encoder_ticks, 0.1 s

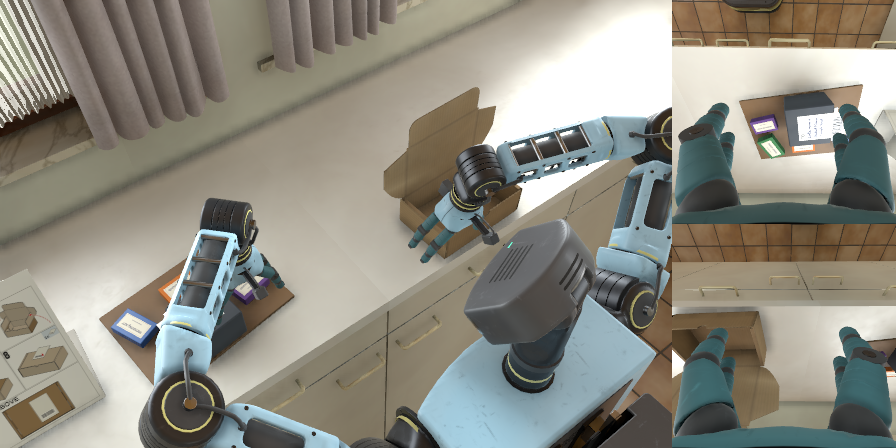R joints 147 52 -120 130 -68 78 159, 385 -163 202, 26 0 -97, -1 100 -1, 112, tips 19 -67 131, 19 66 131, -19 66 131, -19 -66 131. L joints 129 45 -116 96 -67 87 135, 499 223 201, 9 0 -100, -1 100 0, 112, tips 19 66 131, 19 -65 131, -19 -66 131, -19 66 131. Torso joints 728. Base. Camera -140 405 1119, 56 -34 -76, -57 -82 -5
3716,2634,681,3528,1270,2935,3858,112,19,-67,131,19,66,131,-19,66,131,-19,-66,131,3518,2564,723,3136,1282,3040,3579,112,19,66,131,19,-65,131,-19,-66,131,-19,66,131,728,0,0,2048

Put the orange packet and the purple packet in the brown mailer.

3717,2639,680,3530,1269,2936,3856,112,19,-67,131,19,67,131,-19,66,131,-19,-66,131,3518,2561,723,3136,1283,3040,3581,112,19,66,131,19,-66,131,-19,-66,131,-19,67,131,728,-1,44,2048
